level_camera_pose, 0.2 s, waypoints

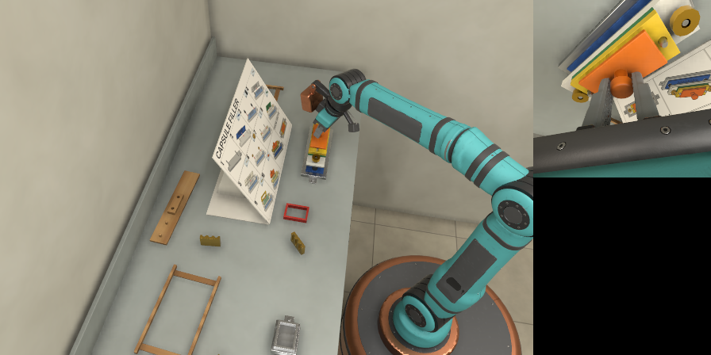R 176 1082 1083, -24 95 19, -63 0 -78, 25. Base. Camera 1185, 0 77 64, 100 -1 0
R544770521476595519437500422025 B500500500

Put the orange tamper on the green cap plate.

R544771521476595519438500421015 B500501500
